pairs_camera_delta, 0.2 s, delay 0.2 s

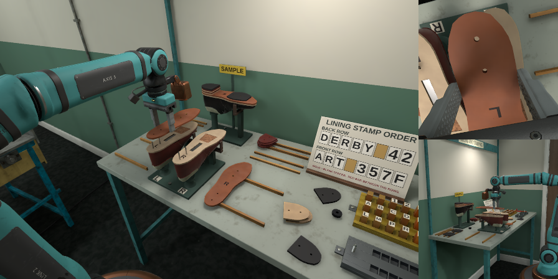R -161 -49 857, 8 85 52, -81 -25 53, 66. Camera 611, -7 -85 -52

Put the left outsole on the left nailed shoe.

position x=-15 y=+14 z=+22 rotation rx=+0.3 ry=-0.1 rz=+0.3 grip=-12
